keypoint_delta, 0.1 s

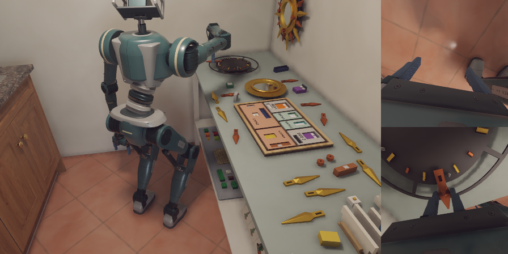R 126 669 1798, 0 100 2, -6 2 -100, 29. L -535 1237 1574, -1 100 0, 88 1 -48, 110. Base. Camera 1532, -2 56 83, 100 4 0

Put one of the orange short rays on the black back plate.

R500505500500500491502500510 L500500500
